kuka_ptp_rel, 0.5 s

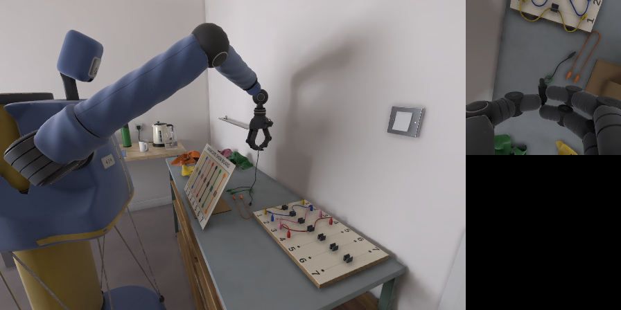R joints 124 -3 -117 78 -70 39 -37, 801 185 259, 0 0 -100, -90 -44 0, 1, tips 0 -15 158, 15 13 160, -15 5 159. Torso joints 562. Base. Camera 519 -889 566, 13 95 -29, 99 -14 -1

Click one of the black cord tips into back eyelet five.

PTP_REL {A1 4.88, A2 -0.89, A3 0.28, A4 1.37, A5 3.47, A6 -0.68, A7 -8.55}
GRIP(0.0)
